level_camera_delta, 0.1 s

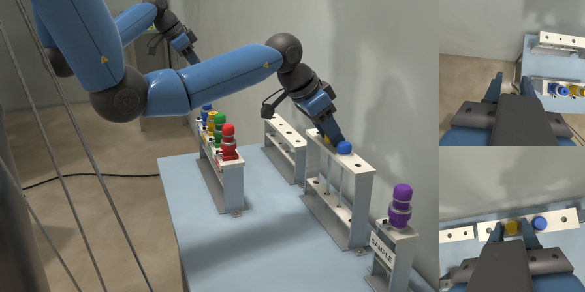R 226 380 840, 51 85 14, 25 1 -97, 41. L -74 338 1276, 51 85 8, 17 -1 -99, 41. Base. Camera 584, -2 43 90, 100 4 0

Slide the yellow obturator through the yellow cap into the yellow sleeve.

R500501500500500500460 L500500500 B500500500
